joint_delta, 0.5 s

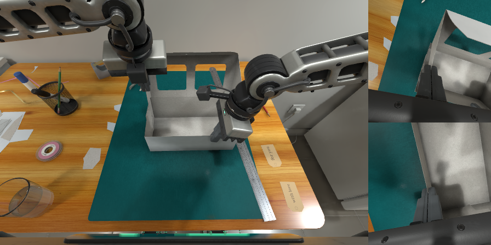R joints 102 41 -118 126 -92 54 -9, 333 -86 836, -1 26 -97, 100 1 0, 0. L joints 94 33 -86 117 -101 96 89, 418 97 947, 28 7 -96, 12 -99 -3, 0. Torso joints 352. Base. Head 0 54. Camera 113 0 1214, 58 0 -81, 0 -100 0

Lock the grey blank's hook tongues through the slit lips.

R496499507479537507465500 L499489516449563517470500 B500500500
